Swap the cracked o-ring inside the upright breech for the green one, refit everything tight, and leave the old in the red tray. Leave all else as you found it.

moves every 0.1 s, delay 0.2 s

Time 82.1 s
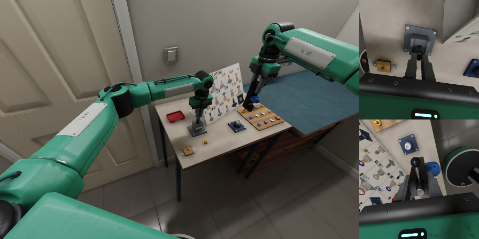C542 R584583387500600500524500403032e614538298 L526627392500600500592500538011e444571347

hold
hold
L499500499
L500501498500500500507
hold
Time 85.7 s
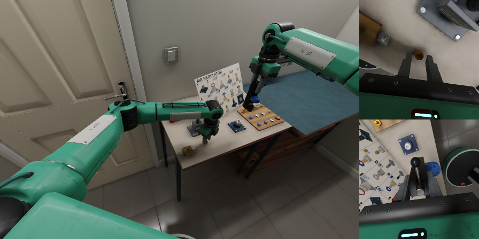C542 R584583386500600500524500403032e614538298 L536651367499600500570501572029e447585344

L499501499
hold
L499499499500500499483
hold
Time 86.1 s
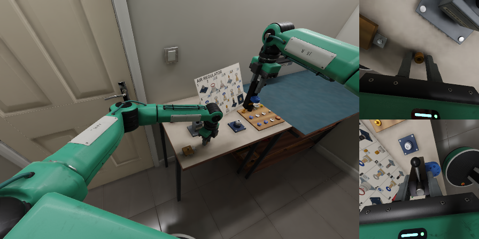C542 R584583386500600500524500403032e614538298 L537654367499600500570501572029e447586343

hold
hold
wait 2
L499493499
L499485499
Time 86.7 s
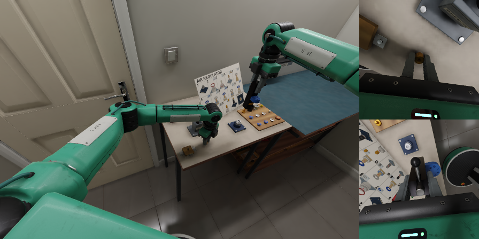C542 R584583386500600500524500403032e614538298 L537654367500600499570500572019e447586343

L499473499
L499462499500499500500
L498454503501496500500e500477505
L496452507500492501500e501474505
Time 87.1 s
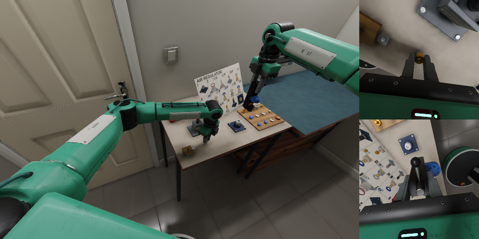C542 R584583386500600500524500403032e614538298 L537646367500600500570500572019e446581345

L493453513500486500500
L490458520500480500500
L487464528500472500500
L485472533500467500500
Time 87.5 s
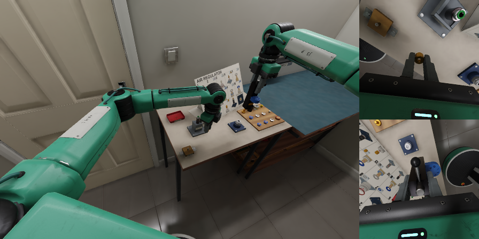C542 R584583386500600500524500403032e614538298 L534626372500600500557500582019e444571347

L484482535500466500500e502490501
L485492532501468500500e503492501
L489500522501477500500e503499500
L493504512501487500500
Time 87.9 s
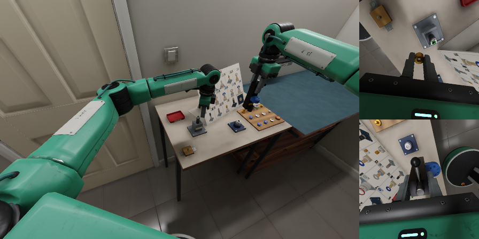C542 R584583386500600500524500403032e614538298 L528616386500600499512501599019e443567347

L497503504501495500500
hold
L500499499500500500500
hold
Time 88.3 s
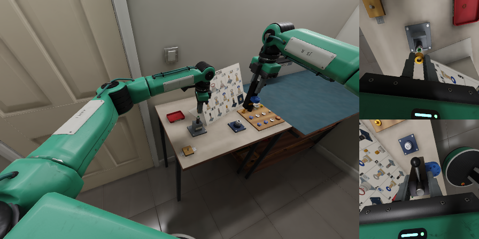C542 R584583386500600500524500403032e614538298 L526617392500600500494500600019e443567347

L499499498
L499499498
hold
hold
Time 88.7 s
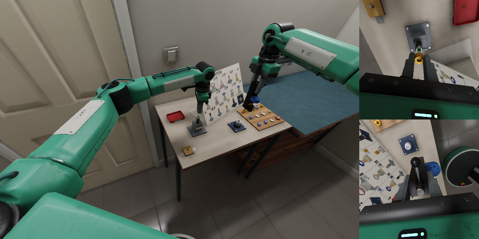C542 R584583386500600500524500403032e614538298 L526618392500600500494500600019e443567347

L500506499
L501513499
L500516499
L499516498
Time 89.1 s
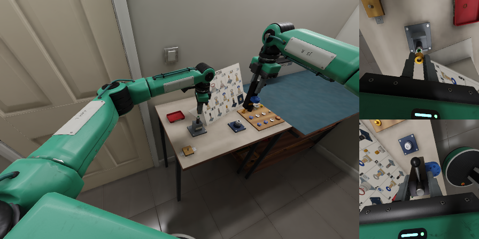C542 R584583386500600500524500403032e614538298 L526620392500600500494500600019e444568347

L499513498
L500507499
L500503499
L499500498
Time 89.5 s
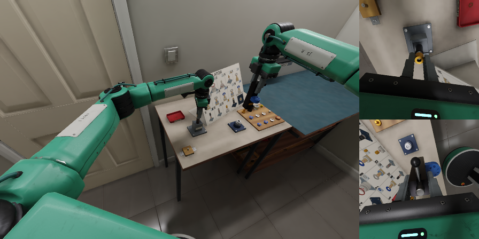C542 R584583386500600500524500403032e614538298 L526626392500600500494500600019e444572346

hold
hold
L499500499
L499502499
L500503499
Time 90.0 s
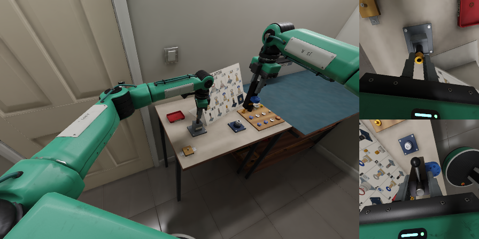C542 R584583386500600500524500403032e614538298 L526627392500600500494500600019e444572346

L500503498500502500500
L499501498500512500500
L499501498500525500500
L499501498500540500500e502497500
